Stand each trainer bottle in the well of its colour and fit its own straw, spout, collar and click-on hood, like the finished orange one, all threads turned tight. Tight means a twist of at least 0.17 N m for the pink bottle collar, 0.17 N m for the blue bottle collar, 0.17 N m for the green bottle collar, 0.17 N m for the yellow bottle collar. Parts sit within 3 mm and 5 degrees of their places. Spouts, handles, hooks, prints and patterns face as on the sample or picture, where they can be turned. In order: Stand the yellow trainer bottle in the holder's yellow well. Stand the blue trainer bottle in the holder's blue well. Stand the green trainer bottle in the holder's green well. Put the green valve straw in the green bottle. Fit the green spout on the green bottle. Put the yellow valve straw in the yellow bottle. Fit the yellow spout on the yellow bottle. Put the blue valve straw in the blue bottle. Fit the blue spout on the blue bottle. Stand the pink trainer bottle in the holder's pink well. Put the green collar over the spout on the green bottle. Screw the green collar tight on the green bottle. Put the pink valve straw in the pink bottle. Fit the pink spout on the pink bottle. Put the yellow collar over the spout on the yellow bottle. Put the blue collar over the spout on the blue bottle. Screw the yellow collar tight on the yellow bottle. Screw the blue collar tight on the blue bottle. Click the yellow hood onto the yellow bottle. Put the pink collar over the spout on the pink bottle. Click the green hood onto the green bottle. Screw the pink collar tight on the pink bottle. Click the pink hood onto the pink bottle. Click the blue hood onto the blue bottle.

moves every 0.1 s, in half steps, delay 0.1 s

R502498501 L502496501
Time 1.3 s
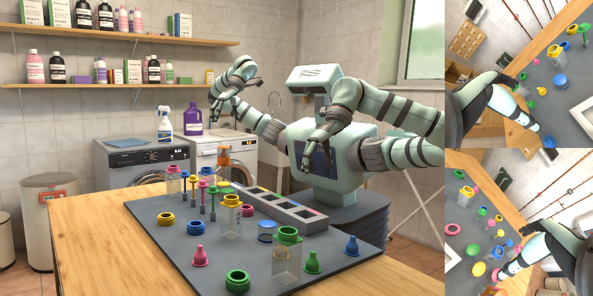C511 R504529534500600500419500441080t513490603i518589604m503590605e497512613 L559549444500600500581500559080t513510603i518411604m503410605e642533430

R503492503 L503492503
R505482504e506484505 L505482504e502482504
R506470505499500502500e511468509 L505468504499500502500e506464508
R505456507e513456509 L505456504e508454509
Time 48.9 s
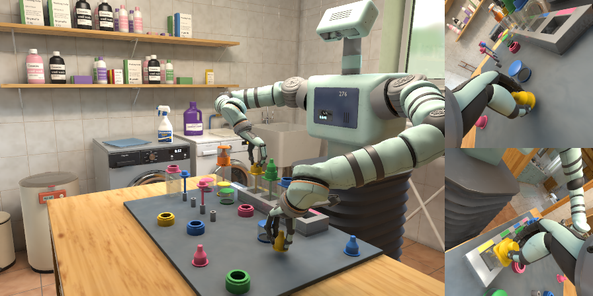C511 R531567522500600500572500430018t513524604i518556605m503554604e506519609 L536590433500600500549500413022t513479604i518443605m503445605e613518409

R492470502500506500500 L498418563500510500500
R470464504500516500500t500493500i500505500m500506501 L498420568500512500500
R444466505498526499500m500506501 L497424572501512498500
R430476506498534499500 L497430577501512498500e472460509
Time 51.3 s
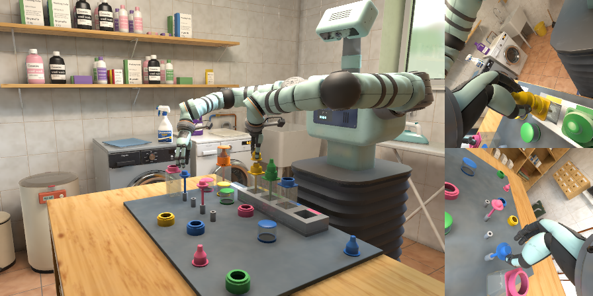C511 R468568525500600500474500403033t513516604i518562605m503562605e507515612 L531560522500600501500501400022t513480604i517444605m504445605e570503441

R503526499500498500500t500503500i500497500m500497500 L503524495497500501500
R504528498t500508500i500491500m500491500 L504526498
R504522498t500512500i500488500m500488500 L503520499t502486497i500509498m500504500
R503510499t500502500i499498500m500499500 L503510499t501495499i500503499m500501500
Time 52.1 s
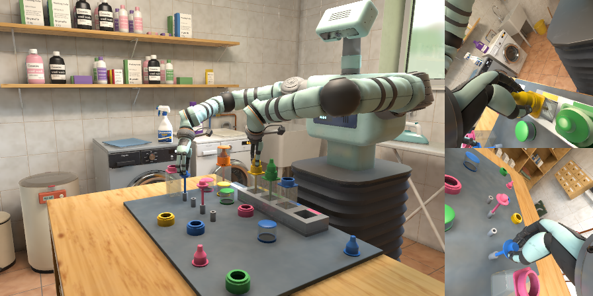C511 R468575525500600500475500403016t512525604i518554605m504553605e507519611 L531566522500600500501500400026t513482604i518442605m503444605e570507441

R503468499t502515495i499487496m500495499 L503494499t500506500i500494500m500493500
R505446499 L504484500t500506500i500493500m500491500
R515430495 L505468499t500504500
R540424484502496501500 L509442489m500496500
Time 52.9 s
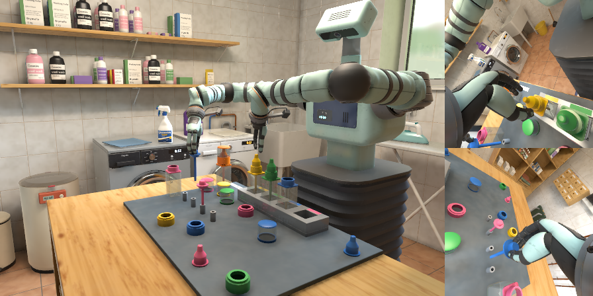C511 R482552519499600500479500402015t512526604i517554605m504552605e506506612 L535550514499600500503500400042t513488604i518433605m503433605e579495430

R594464457501492498500 L555500409500492500500
R594468457501490498500 L555514409499494497500
R593470459498490499500 L552522410499494497500
R593474459498492499500 L551528412498492499500
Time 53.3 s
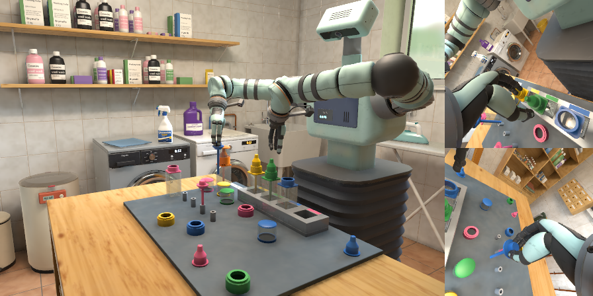C511 R503545509499600500486500401015t512526604i517554605m504552605e503503605 L546551494499600500509500400044t513489604i518432605m503432605e597496416

R594478457501492498500 L552534414498492499500
R597480457501490498500 L554538415501494498500
R598482458500490500500 L552540414501494498500
R597488459498492499500 L551542416498494499500e584510479
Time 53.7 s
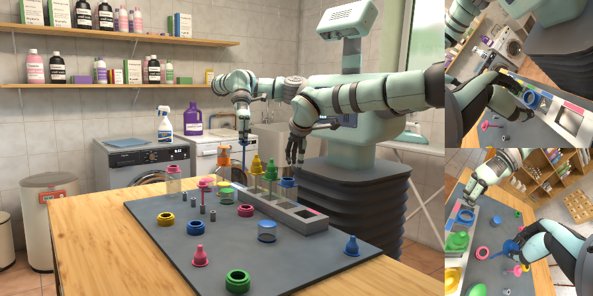C511 R524541500500600500492500400014t512526604i517554605m504551604e501499590 L558559475499600501515501401044t513489604i518432605m503432605e618501407

R593490459498492499500e496482419 L549542420498494499500e578502490
R589496462500492500500e501482418 L548542421498492499500
R582498466500492500500e507492421 L546544420498492499500
R561502475498494499500 L547548423498494499500
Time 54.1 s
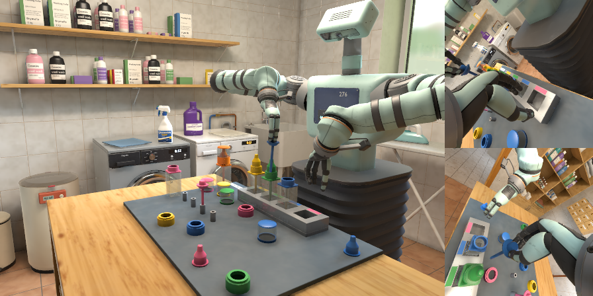C511 R544540490499600500498500400013t512526604i517554605m504551604e501496572 L568569456500600500520500402044t513489604i518432605m503432605e635502405

R538502487499496497500 L545548427498494499500
R518500497 L542546432498494499500
L538544439498494499500
L528532456
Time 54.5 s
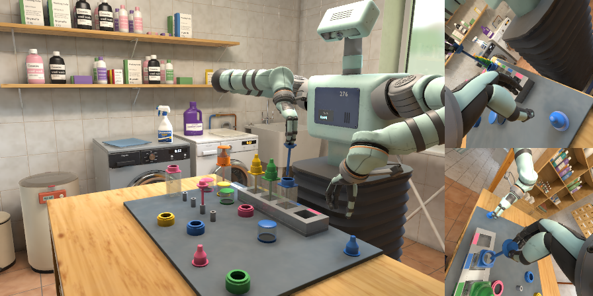C511 R551540487500600500501500400013t512526604i517554605m504551604e502496567 L578580439500600500525500403044t513489604i518432605m503432605e646504405

L517520475497498501500
L507508488
hold
hold
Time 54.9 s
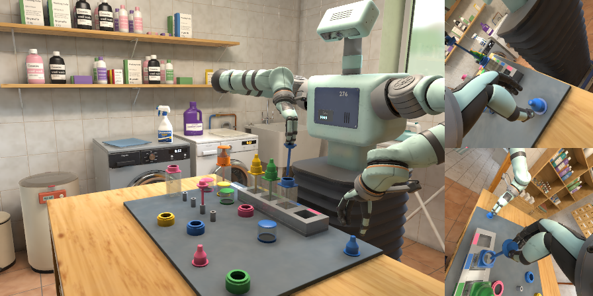C511 R551540487500600500501500400013t512526604i517554605m504551604e502496567 L581585433500600499527500404044t513489604i518432605m503432605e647504406

L501496503500500500500
hold
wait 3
R500496504 L501498505
R499496506 L500496507
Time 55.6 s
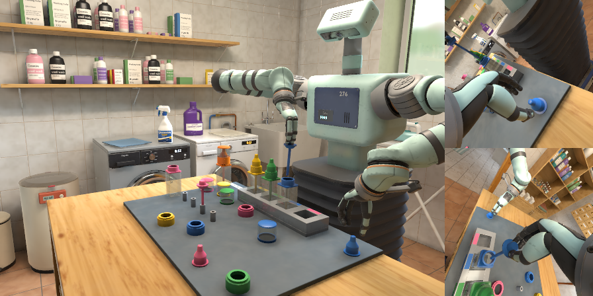C511 R551540487500600500501500400013t512526604i517554605m504551604e502496567 L581585434500600500527500404044t513489604i518432605m503432605e647504406

L500496504
hold
hold
R501510503 L501508503
R501526503499500502500 L500520504501500498500
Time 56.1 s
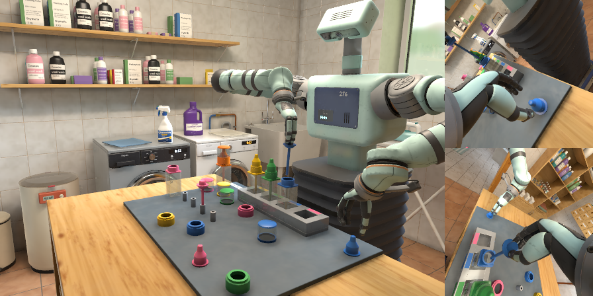C511 R551541488500600500501500400013t512526604i517554605m504551604e502497568 L581585434500600500527500404044t513489604i518432605m503432605e647505406

R502548504t504515495m500499499 L500534504
R501568503 L501542503
R501576503 L501540503
R502574504 L501530503t500497500i500503500m500502500
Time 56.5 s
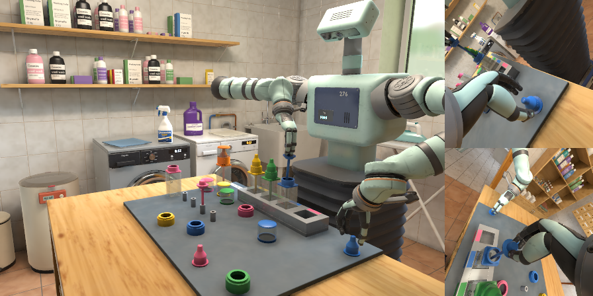C511 R551553487500600500501500400014t513526604i517554606m504551604e501509567 L581593434501600501527500404044t513489604i518432605m503432605e644511405

R501558503 L501520503t500491500i500508500m500508500
R501538503 L501512503t500488500i500512500m500512500
R501522503 L502504504t500488500i500512500m500512500
R501512503t501511497i500490497 Lt500489500i500511500m500511500
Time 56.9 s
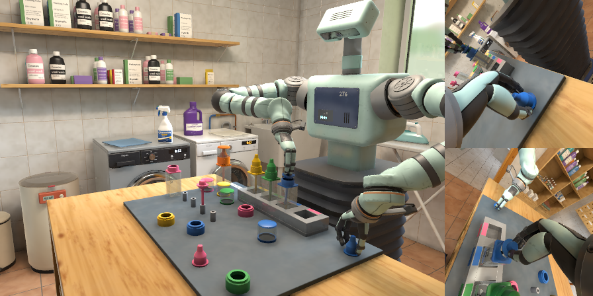C511 R551565487500600500501500400014t513526604i517554606m504551604e502517567 L581598434500600500527500404027t513481605i518441606m503441605e644513405

Rt500504499i500496499m500499500 Lt500498499i500502499m500499500
Rt500499500i500501500m500501500 L501496503t501490497i499506498m500499499
R501498503t500499500m500502500 L499484502t502484495i499509497m500501498
R501496503t501498500i500502500m500503500 L496466507t501488497i499507498m500502499e498480499
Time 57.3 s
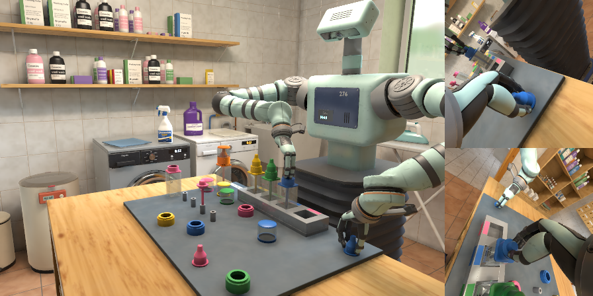C511 R551567487500600500501500400016t513525604i518556606m503551604e502518568 L581598434500600500527500404024t513480605i518442606m503443605e644512405

R500482504t501498500i500502500m500503500 L489440524500504500500t501487497i499511497m500505499e497466498
R497466505t501494500i500506500m500506501 L481420540500506500500e494466499
R486448513t500495500i500505500m500506501 L472416556500506500500t502486497i500512497e485468498
R470432520t499498500i500501500m500503501 L466418566500508500500t502484495i500512496m501505498
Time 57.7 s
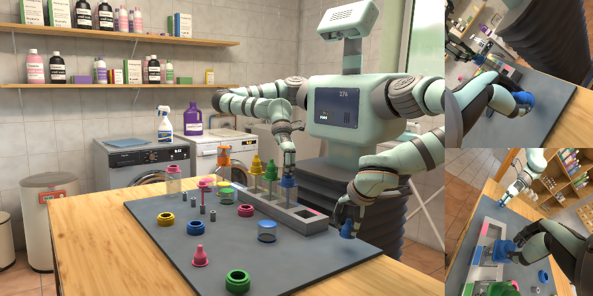C511 R550562488499600500501500400024t513521604i518560606m503556605e501512569 L578584440500600500524500403023t512479604i518443606m503444605e642505405

R447438532t499495500i500504499m500507500 L461424572500510500500t502482495i499513496m501505498
R425452542t500489500i500509499m500512500 L458430577500512500500i499513496
R415470548t500487500i500512500m500513500 L455436585503512499500
R411486550 L454442587503512499500
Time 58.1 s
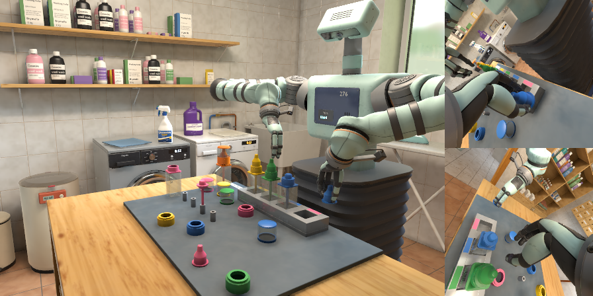C511 R537550495500600500501500400040t513513604i518566605m503566605e500503586 L569568456500600499516499401022t512479604i518443605m503444605e630502405

R411496550i500504500 L452452590500512500500e410490512
R411502550m500502500 L451462592500512500500e400492521
R414510549 L452478590502512501500e400500530
R412514548 L456492583502512501500
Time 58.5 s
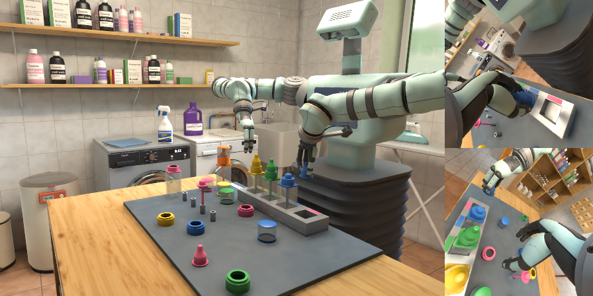C511 R516550506500600500501500400053t513506604i518572605m503572605e503503603 L558559476501600499506499400022t512479604i518444605m504444605e609500410

R413516547 L468500560501508503500
R415520548 L482508538501504503500
R416520546 L493504517
R416522546 L501500503502500501500
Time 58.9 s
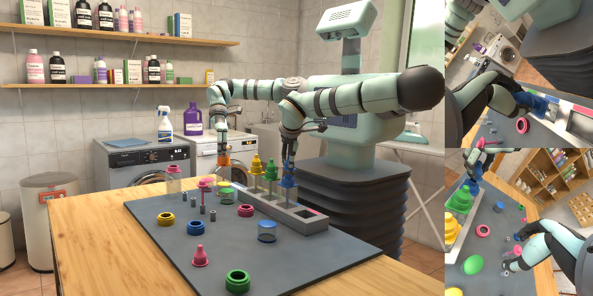C511 R496555517500600499501499400054t513506604i518573605m503573605e506505613 L551560488501600499501499400022t512479604i518444605m504444605e598502414

R417524544
R417526544
R416526546
R417524544
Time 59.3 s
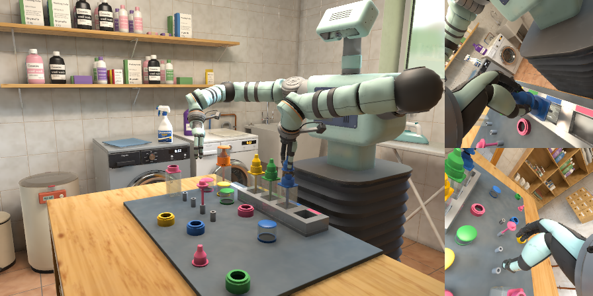C511 R476561527500600499501499400054t513506604i518573605m503573605e507510615 L551560488500600500501500400022t512479604i518444605m504444605e598502414

R422524543
R430522538 Lt503482494
R450514527
R470506515
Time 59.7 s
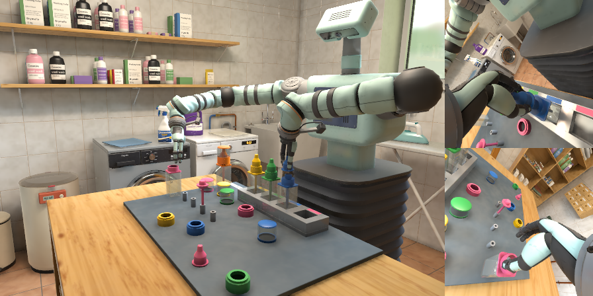C511 R459567536500600499501499400054t513506604i518573605m503573605e506515612 L551560488500600500501500400022t513479604i518443605m504444605e598502414

R489500507
hold
R503496499
R503496499
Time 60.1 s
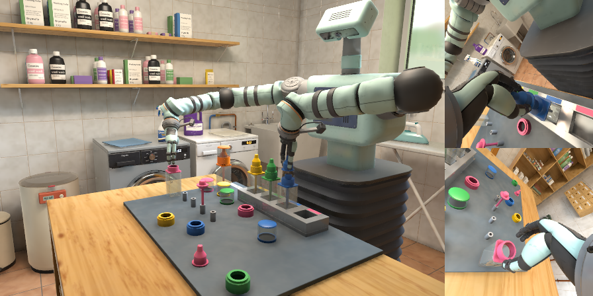C511 R456567538500600500501500400054t513506604i518573605m503573605e506515611 L551560488500600500501500400022t513479604i518443605m504444605e598502414

hold
hold
R504496498 L504498498
R505496496 L505498496
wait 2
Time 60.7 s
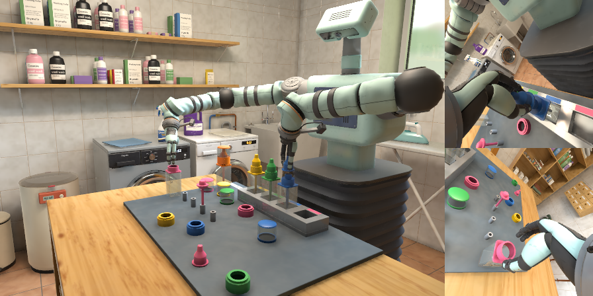C511 R456567537500600500501500400054t513506604i518573605m503573605e506515611 L551560488500600500501500400022t513479604i518443605m504444605e599502414

hold
R503504499 L503510499t503481495i499514496m500505498
R503514499 L503524499t503480494m500506498
R503522499501502498500 L503526499
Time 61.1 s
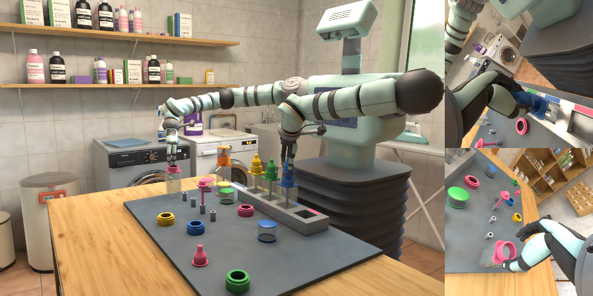C511 R456569537500600500501500400054t513506604i518573605m503573605e506516610 L551563488500600500501500400022t514479604i518443605m503444605e599504414

R502522501t500504500i500497500m500497500 L504520500t502484496i499511497m500504499
R502518501t500510500i500491500m500492500 L505510499t500495499i500504499m500501500
R504512500t500513500i500488500m500488500 Lt500501500i500499500m500499500
R504504500t500512500i500488500m500488500 L503498499t500501500m500499500
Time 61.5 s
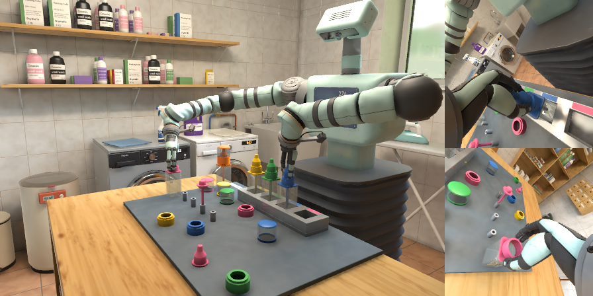C511 R456574537501600500500500400039t513513604i518565605m503566605e506519610 L551566488500600500501500400024t513480604i519442606m503444605e599506414

Rt500510500i500488500m500488500 Lt500502500i500498500m500498500
Rt500502500i500498500m500500499 Lt500502500i500498500m500497500
Rt501511498i500495499m500499499 L502494501t500505500i500494500m500494500
R503494499t502520495i499491497m500497498 L502482501t500506500i499493500m500492500
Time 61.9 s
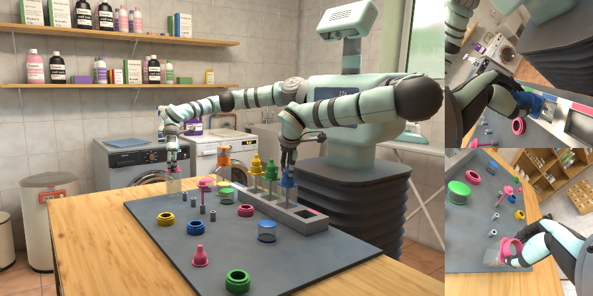C511 R456574537500600500500500400035t513515605i518562606m503563605e506519610 L551566488500600500501500400030t513483604i519439606m503440605e599506414

R503490499500502500500t502521495i499488497m500494498 L500466496500498500500
R502490501499520502500t501522494i499485496m501491497 L494446483500492500500
R504494500501540503500t501521495m501491498 L488432470500484500500
R504496500502562501500 L481448450500474500500t499506500i500494500m500494500e533464487
